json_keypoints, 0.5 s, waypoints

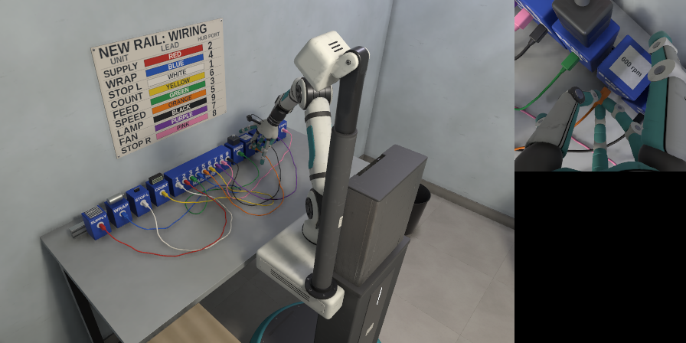R 627 -273 63, 39 28 -88, -13 -93 -35, 8, tips 0 -11 146, 100 -32 139, 6 10 147, -8 10 145, -99 -32 140. Base. Camera -408 811 969, 57 -60 -57, -72 -69 1
{"arm": {"points": [580.6, -306.1, 169.0, 628.8, -259.9, 68.3, 625.1, -285.5, 58.6], "thumb": [0.0, -11.3, 146.0], "index": [99.6, -32.3, 139.3], "middle": [6.0, 9.9, 146.5], "ring": [-7.6, 10.0, 144.6], "little": [-99.3, -32.0, 140.4]}, "base": [0.0, 0.0, 0.000]}

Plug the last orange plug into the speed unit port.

{"arm": {"points": [592.6, -305.8, 169.4, 640.9, -261.1, 68.3, 637.6, -283.7, 59.7], "thumb": [0.0, 11.8, 129.5], "index": [90.0, -29.1, 144.9], "middle": [-6.0, -9.4, 131.8], "ring": [5.0, -6.0, 132.0], "little": [-100.3, -32.9, 140.0]}}
